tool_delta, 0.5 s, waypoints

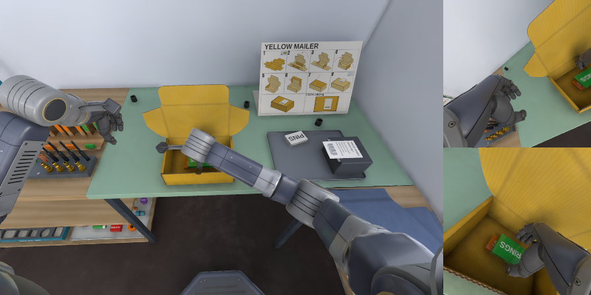R -76 588 421, 0 100 0, -4 0 100, 64, tips 15 7 125, 21 86 125, 4 86 126, -12 87 122, -28 89 109. L -300 421 384, -1 100 1, 4 1 -100, 34, tips 15 -22 125, 21 -71 126, 4 -71 125, -13 -72 122, -27 -74 109. Base. Camera 1400, 0 78 62, 100 0 0

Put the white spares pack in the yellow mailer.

R428499430500500494501t500499500i500501500m500500500r500500500l500501500 L500500500500500500499m500501500r500501500l500500500 B500500500
